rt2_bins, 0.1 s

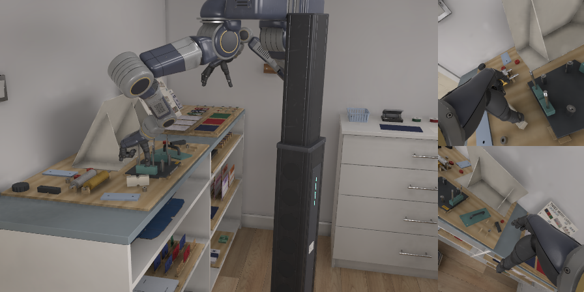R 386 -300 300, 0 0 -100, 94 34 0, 96, tips 15 -12 123, 21 106 124, 4 106 125, -13 107 122, -28 104 102. L 410 223 89, 18 -18 -97, -94 -31 -12, 57, tips 15 3 124, 15 -96 125, 6 -43 74, -10 -40 65, -21 -39 60. Base. Camera -606 1368 569, 49 -83 -27, -86 -51 1

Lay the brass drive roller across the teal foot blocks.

0 128 128 128 128 128 128 0 128 128 128 128 128 128 128 128 128 128 128 128 128 128 128 142 142 128 137 125 130 102 128 128 128 128 128 128 128 128 128 128 128 128 128 128 128 128 128 128
